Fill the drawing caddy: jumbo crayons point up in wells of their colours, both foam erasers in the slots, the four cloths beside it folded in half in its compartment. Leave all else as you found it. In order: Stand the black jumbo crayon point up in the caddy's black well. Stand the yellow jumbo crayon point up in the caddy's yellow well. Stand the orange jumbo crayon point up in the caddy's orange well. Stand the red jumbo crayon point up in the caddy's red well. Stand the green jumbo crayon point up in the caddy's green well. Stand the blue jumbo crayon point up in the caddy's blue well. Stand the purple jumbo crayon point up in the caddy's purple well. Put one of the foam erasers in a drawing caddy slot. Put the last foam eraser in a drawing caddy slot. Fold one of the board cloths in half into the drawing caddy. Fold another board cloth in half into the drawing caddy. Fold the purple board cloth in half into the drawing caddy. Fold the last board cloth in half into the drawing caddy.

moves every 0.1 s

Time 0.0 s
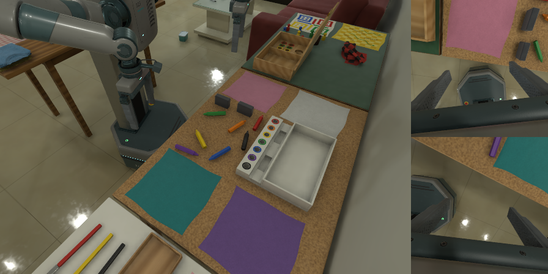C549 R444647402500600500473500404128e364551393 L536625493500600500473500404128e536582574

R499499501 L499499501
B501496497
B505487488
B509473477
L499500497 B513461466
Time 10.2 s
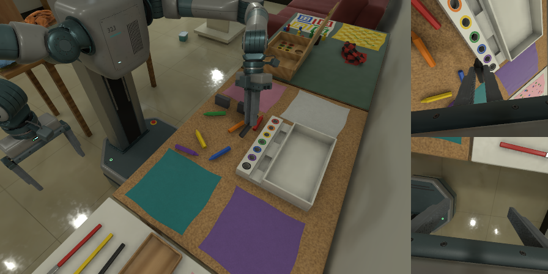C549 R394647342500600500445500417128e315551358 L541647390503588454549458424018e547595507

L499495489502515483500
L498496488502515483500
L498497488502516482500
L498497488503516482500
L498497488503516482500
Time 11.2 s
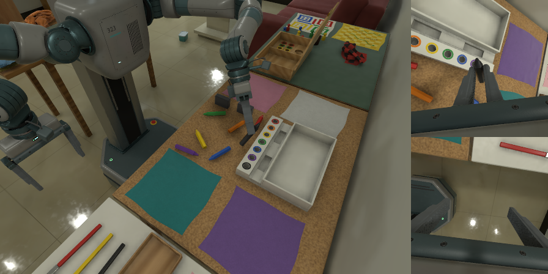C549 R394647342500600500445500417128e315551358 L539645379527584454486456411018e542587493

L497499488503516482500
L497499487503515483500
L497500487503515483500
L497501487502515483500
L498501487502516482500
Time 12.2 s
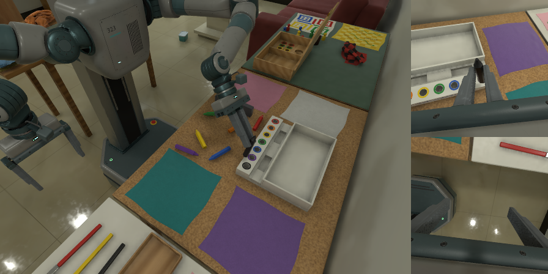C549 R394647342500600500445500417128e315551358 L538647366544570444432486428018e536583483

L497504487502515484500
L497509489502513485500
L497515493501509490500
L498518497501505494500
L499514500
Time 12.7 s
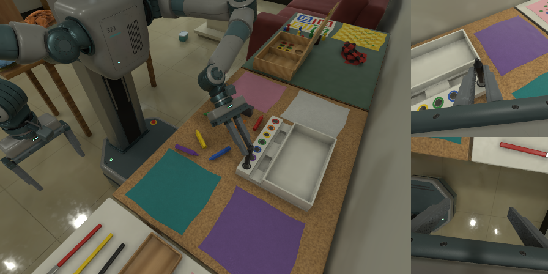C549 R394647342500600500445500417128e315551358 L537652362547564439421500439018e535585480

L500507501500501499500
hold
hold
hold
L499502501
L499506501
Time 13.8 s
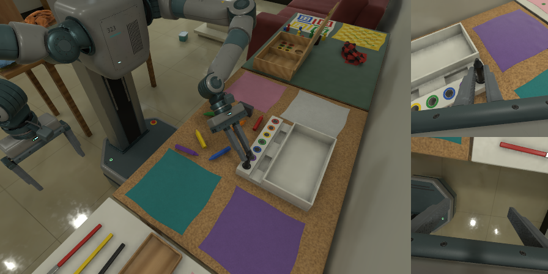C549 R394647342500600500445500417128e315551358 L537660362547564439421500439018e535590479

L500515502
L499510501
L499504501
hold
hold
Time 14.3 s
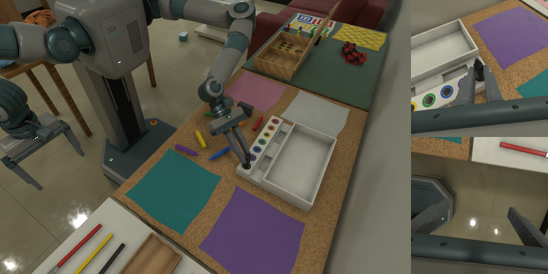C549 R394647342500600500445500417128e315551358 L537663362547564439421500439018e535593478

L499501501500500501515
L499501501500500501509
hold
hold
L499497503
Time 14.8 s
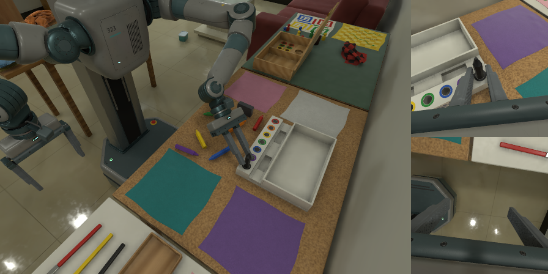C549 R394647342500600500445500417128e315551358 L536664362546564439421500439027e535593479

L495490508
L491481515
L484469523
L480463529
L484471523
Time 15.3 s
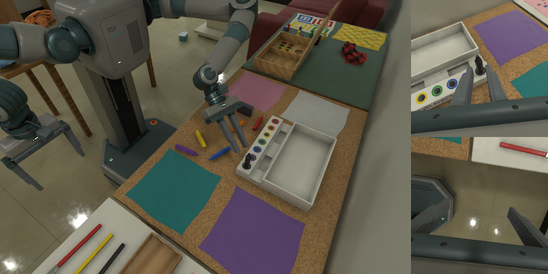C549 R394647342500600500445500417128e315551358 L531654370546564439420500439027e537587483

L491484513
L497495505
hold
hold
hold
L498498503499497502500
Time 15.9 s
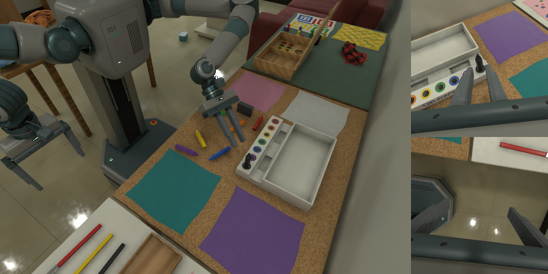C549 R394647342500600500445500417128e315551358 L530652371546564439421500439027e537584484

L496498505497494505500
L494499507495490509500
L493499509493487512503
L492499510492485514500e501509500
L491499510492484514500e501509500
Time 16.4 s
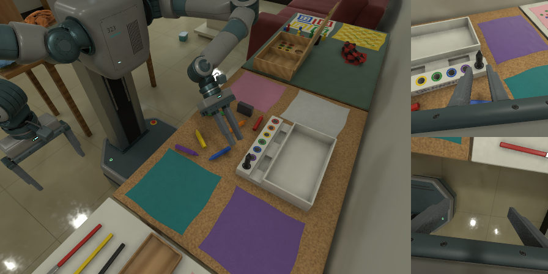C549 R394647342500600500445500417128e315551358 L527651374547566441431485429030e538587485

L491498510492484514500e501510500
L490499510493484514500e502514501
L491498511493484515500e501515500
L491498511492483515500e500514499
L491499510492483515500
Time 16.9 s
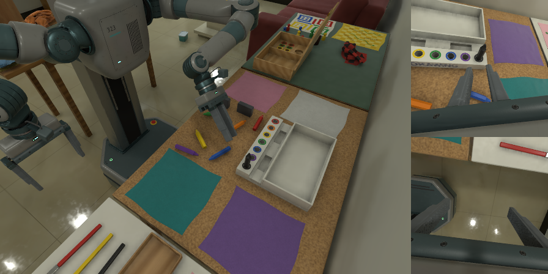C549 R394647342500600500445500417128e315551358 L523651378546569445455464418030e539592485

L490499510492484514500
L491498510492484514500
L490498510492484514503
L491499510492484514500
L490499510492484514500
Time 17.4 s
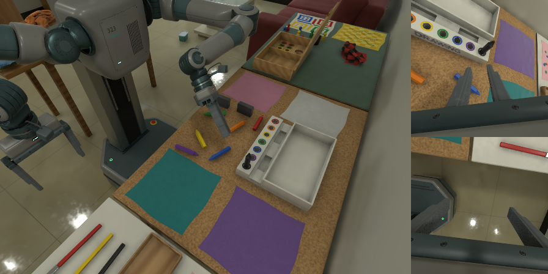C549 R394647342500600500445500417128e315551358 L519651381544572447485448416033e539598486

L490499510492484514500
L490498510492484514500
L491498510492484515500
L490499510492484515500
L490499510493484514500
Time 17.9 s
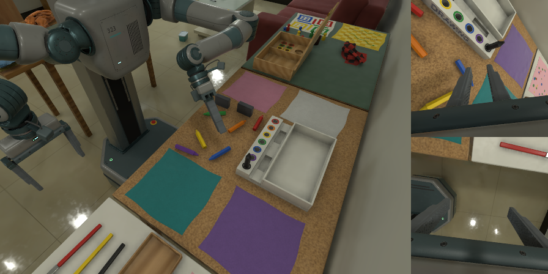C549 R394647342500600500445500417128e315551358 L515651385541575448517438423033e540604487

L490499510493484514500
L490500510492484514500
L490502510492484514500
L490503510492484514500
L490504509492484515500
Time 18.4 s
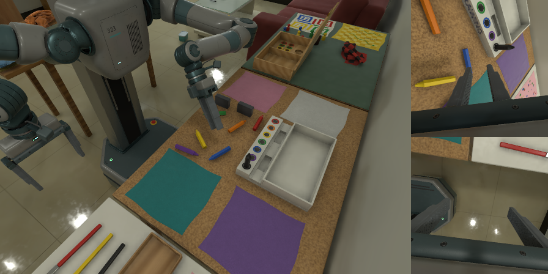C549 R394647342500600500445500417128e315552358 L511651389537578449547437438033e539611488

L490504509492484515500
L491505509492484514500
L490504509492484514500
L490504510492483514500
L490504510493483514500
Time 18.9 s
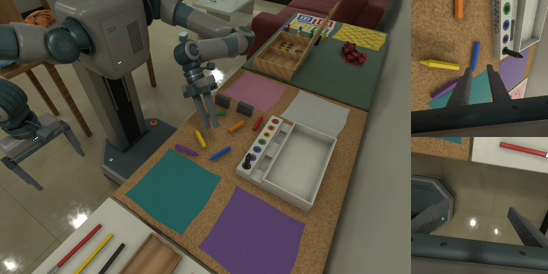C549 R394647342500600500445500417128e315552358 L507653392532579448572444460033e538621490

L490505509492484514500
L490505509492484514500
L490505509492484515500
L490504509492484515500
L491504509492484514500
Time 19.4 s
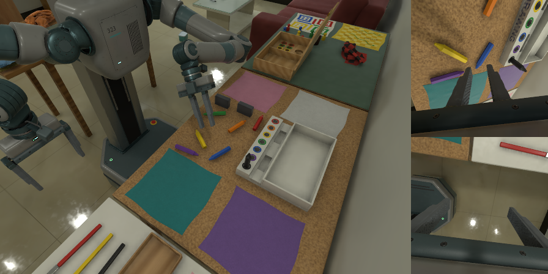C549 R394647342500600500445500417128e315552358 L503656396528579446590458486033e536631492

L490504509492484514500
L490504509492484514500e495516506
L490504509493484514500e498509506
L491504509493484514500e498510507
L491504509492484515500e496515508
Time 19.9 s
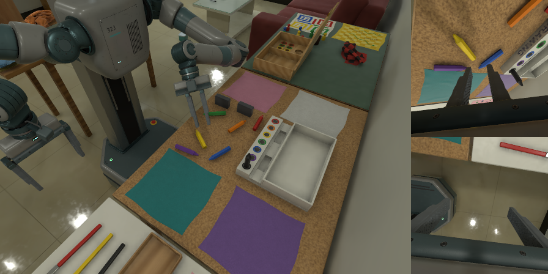C549 R394647342500600500445500417128e315551358 L499658399525578443597478512033e534638495

L490505509492484515500e497515509
L491511508492484514500e498513510
L492520507493486512500e496518512
L495532503495490508500
L498540501
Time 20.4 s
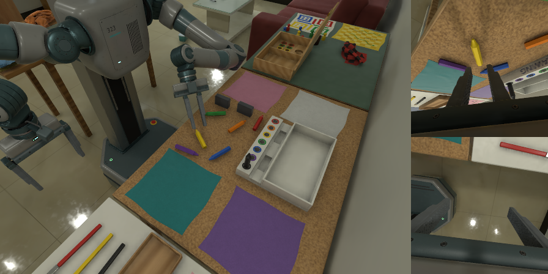C549 R394647342500600500445500417128e315551358 L495664402523577440594499534033e533645500

L500539499
L500531499500500501500
L500518499
hold
L500502501
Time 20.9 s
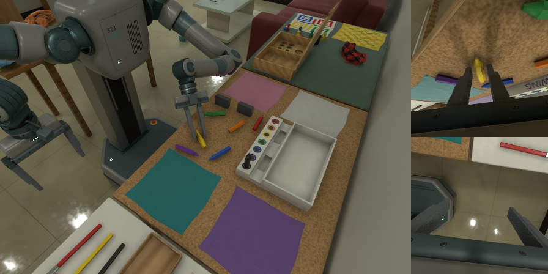C549 R394647342500600500445500417128e315551358 L495676401522577440594501535033e530653504

hold
L500500501500500500492
hold
L500499501500500500492
hold
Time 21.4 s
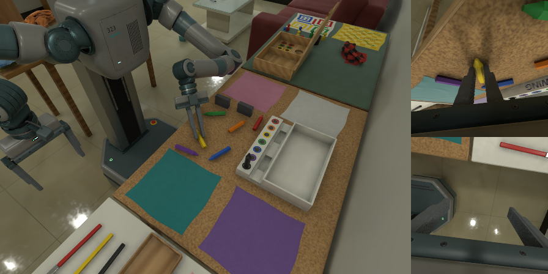C549 R394647342500600500445500417128e315551358 L495677401522577440594500535018e530653504

L499499502500500500492
hold
L500499501
hold
hold
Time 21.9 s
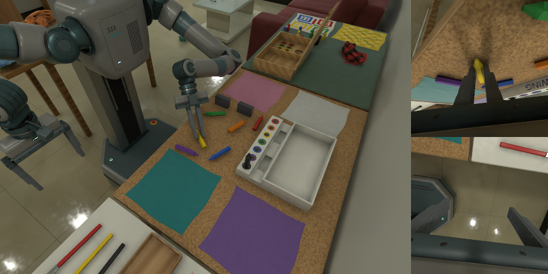C549 R394647342500600500445500417128e315551358 L495677401522577440594500535018e530653504

hold
L499487501
L500475501500501499500
L503463501502504496500
L507460501504509492500
L511465501506513489500
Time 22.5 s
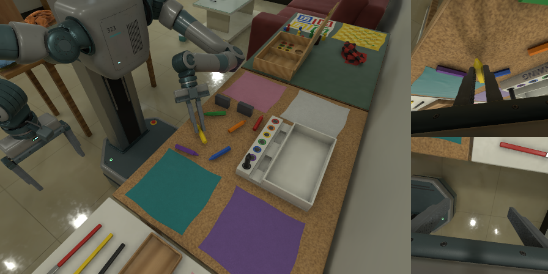C549 R394647342500600500445500417128e315551358 L496667401523577440595496531018e533646500

L513473502508515487500
L514480502509516486500
L514482502509516486500
L514483501508516486500
L514482501508516486500
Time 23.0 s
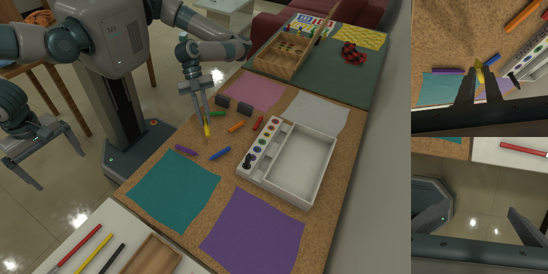C549 R394647342500600500445500417128e315551358 L502658401525580445596474507018e539630498

L514482501508516485500e510464499
L514483502509516485500
L514483502509516486500
L514483501509517486500
L514483501508517486500
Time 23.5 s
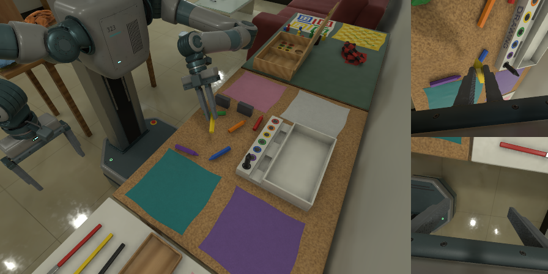C549 R394647342500600500445500417128e315551358 L508651401529581449587455480018e542616498

L515484501508516486500
L517487501508516486500
L519491501508516486500
L520495501508516486500
L521497501508516486500
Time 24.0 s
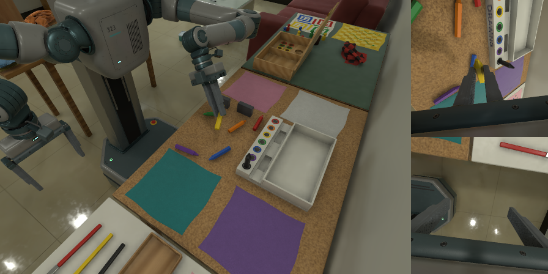C549 R394647342500600500445500417128e315551358 L516646401534580451568443454018e544606500

L521497501508516485500
L521497501509516485500
L521497501509516485500
L521497501509517486500
L521497501508517486500
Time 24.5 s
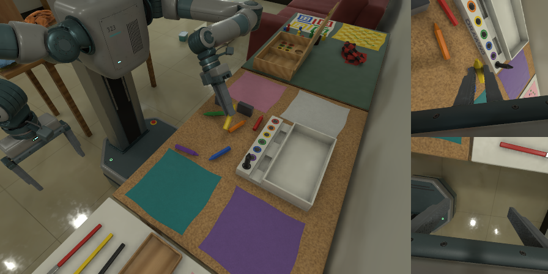C549 R394647342500600500445500417128e315551358 L525646401539579453542439433018e546599503

L521497500508516486500
L521497500508516486500
L521497500508516485500
L521498501508516485500
L521498501508516486500
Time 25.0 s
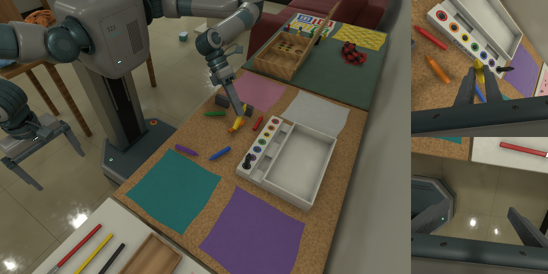C549 R394647342500600500445500417128e315551358 L534645400544576452511443419018e547593506

L521499500509516486500
L520500500509516486500
L520501500508516485500
L520501500508516486500
L520501500508517486500
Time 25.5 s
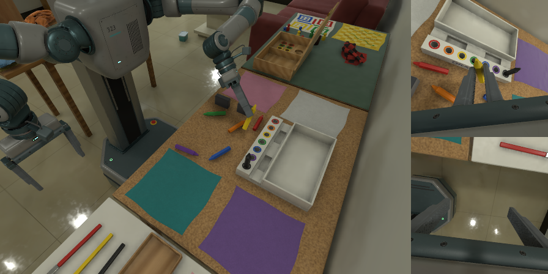C549 R394647342500600500445500417128e315551358 L543646400548572451479455413018e547589510

L520501500509517486500
L520501500508517485500
L520501500508516485500
L520501500508516486500
L520501500508516486500
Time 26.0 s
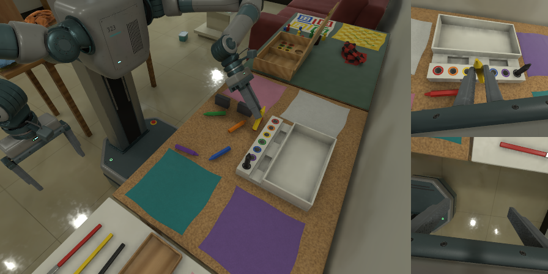C549 R394647342500600500445500417128e315551358 L551646399551568448450473417018e548586513

L520501500509516486500
L519502500508516486500
L518505500508515486500
L516509500507513488500
L511514500505509491500
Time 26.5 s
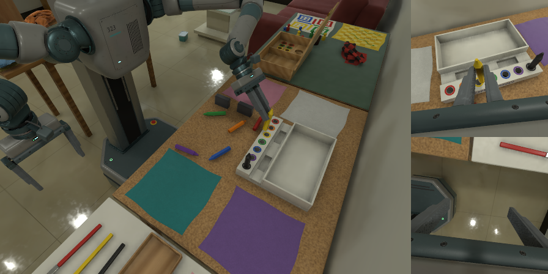C549 R394647342500600500445500417128e315551358 L559649399552565444430495429018e548584516

L506518501e501507500
L502514501501503498500
hold
hold
hold
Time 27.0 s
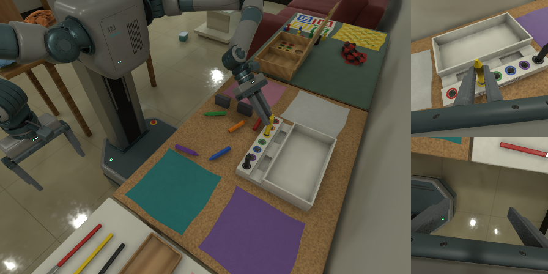C549 R394647342500600500445500417128e315551358 L561654399551564443426500433018e548586516

hold
L500502502
L500506502
L500509502
L500511501
L500514501
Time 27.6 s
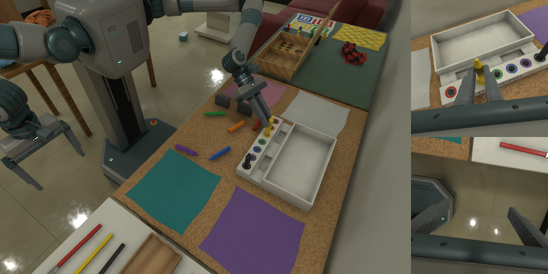C549 R394647342500600500445500417128e315551358 L561657399551564443426500433018e548588516

L500516501
L500515501
L499513502
L499508502
hold
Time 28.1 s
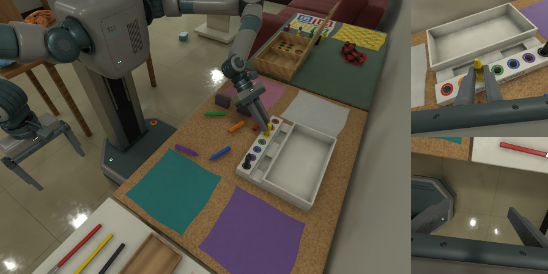C549 R394647342500600500445500417128e315551358 L561663399551564443426500433018e548592515

hold
hold
L500499501500500500515
L500499501500500500509
hold
hold
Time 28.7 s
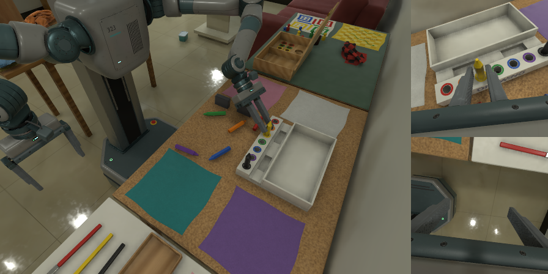C549 R394647342500600500445500417128e315551358 L561663399551564443426500433027e548593515

L498498502
L494491507
L489482514
L482470522
L477463526
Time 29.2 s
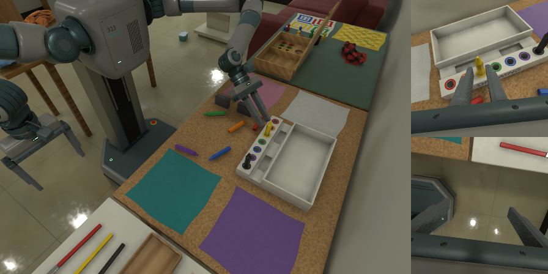C549 R394647342500600500445500417128e315551358 L557657404551564443426500433027e549590518

L482470521
L490483512
hold
hold
hold
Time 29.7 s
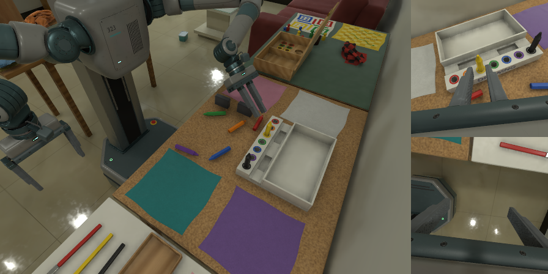C549 R394647342500600500445500417128e315551358 L554651407551564443426500433027e549585522

hold
L498499503500497504500
L498500504500494508500
L497500505501491513500
L496500506501489516503e498491495
L494500507501487518500e498491495
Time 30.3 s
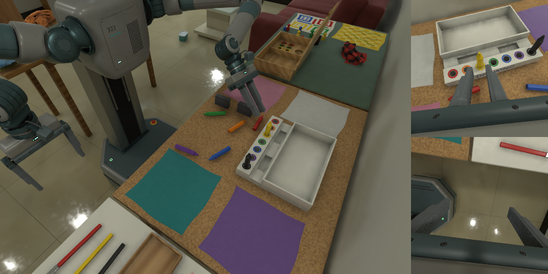C549 R394647342500600500445500417128e315551358 L553651409548571448433492427030e548583521

L493501508502487520500e499494498
L494500508502486520500e499496497
L494500507502487520500
L493500507501487520500
L493500507501487520503
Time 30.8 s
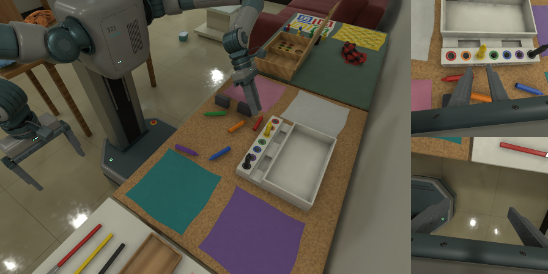C549 R394647342500600500445500417128e315551358 L550652411534584458453477415030e548581521

L493500507502486520500
L493499507502486520500
L493499507502486519500
L493499507501487519500
L492500506501487520500
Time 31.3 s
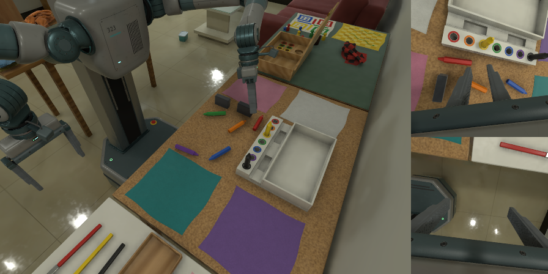C549 R394647342500600500445500417128e315551358 L547652414517592465480469407033e548583521

L492501506501487520500
L493503506502486520500
L493504506502486520500
L492506506502486520500
L492507506501487520500
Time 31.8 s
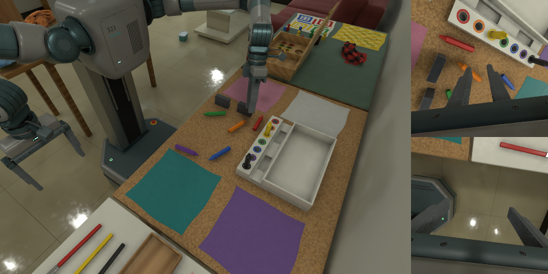C549 R394647342500600500445500417128e315551358 L544654416495595469509469405033e549587522

L492506505501487519500
L493506505501487519500
L493505505502486520500
L492506505502486520500
L493505505502486520500
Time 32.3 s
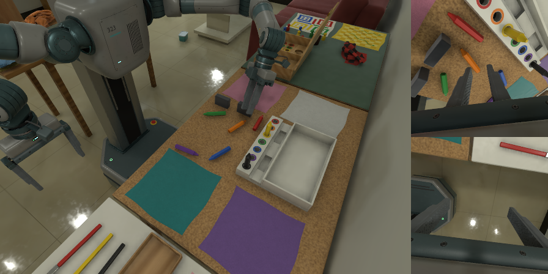C549 R394647342500600500445500417128e315551358 L541656417474591468535478409033e550594524

L493505505501487520500
L493504504501487520500e500516508
Re501501498 L493506504501487519500
L492511503501487519500
L493520503501488517500
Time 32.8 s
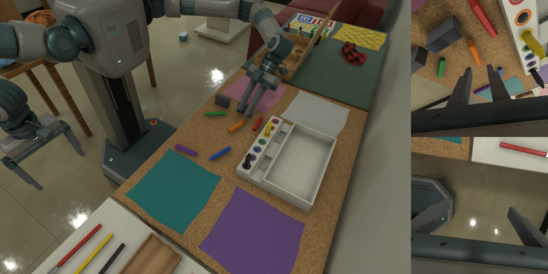C549 R394647342500600500445500417128e315551358 L538660419456582462557493418033e550602527

L494531501501491513500
L495540500e497525500
L496540499
L496532499
L498519500
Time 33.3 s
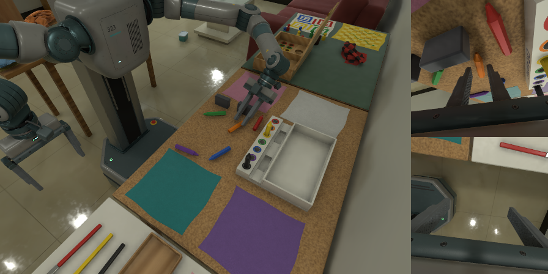C549 R394647342500600500445500417128e315551358 L536674418450576460563501423033e549612528

L499509501
hold
hold
L500499501500500500492
hold
